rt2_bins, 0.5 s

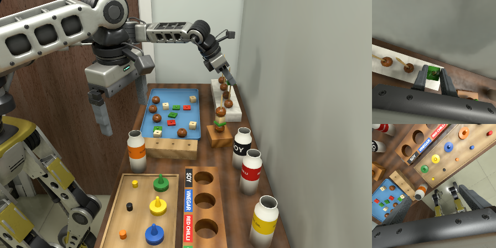R 496 -100 261, 1 9 -100, -24 -97 -9, 110. L 666 393 150, 55 20 -81, 35 -94 1, 28. Base. Camera 743 -558 551, -21 82 -53, 97 25 0

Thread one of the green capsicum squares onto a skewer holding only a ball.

0 128 128 128 128 128 128 0 127 128 89 128 128 128 199 128 128 128
